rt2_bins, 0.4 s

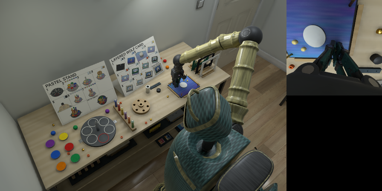R 636 -437 23, -1 0 -100, 31 95 0, 5. Base. Camera -134 490 1257, 51 -41 -76, -62 -79 0

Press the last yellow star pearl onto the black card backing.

0 127 127 128 128 128 128 255 128 128 128
